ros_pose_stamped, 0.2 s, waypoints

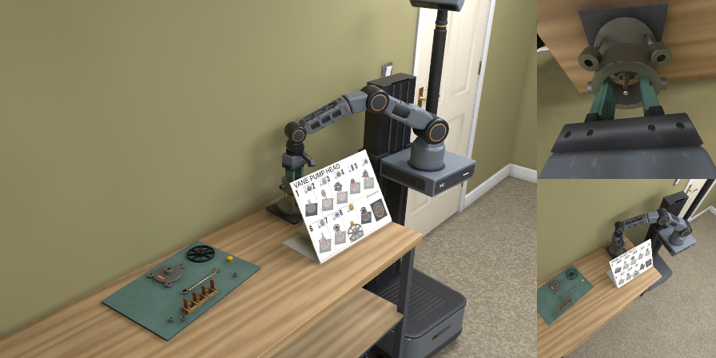R -160 -560 157, -1 -1 -100, 17 -99 1, 39. Base. Camera 1323 -1851 1097, -71 55 -43, 62 78 -2
pose: {position: {x: -0.1601, y: -0.5600, z: 0.1568}, orientation: {x: 0.997, y: 0.083, z: -0.006, w: 0.004}}
gripper: {position: 0.0392}
base: {forward: 0.0000, left: 0.0000, turn_left: 0.000}

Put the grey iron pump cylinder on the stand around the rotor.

pose: {position: {x: -0.1603, y: -0.5592, z: 0.1587}, orientation: {x: 0.997, y: 0.083, z: -0.006, w: 0.005}}
gripper: {position: 0.0596}
base: {forward: -0.0001, left: 0.0000, turn_left: 0.000}
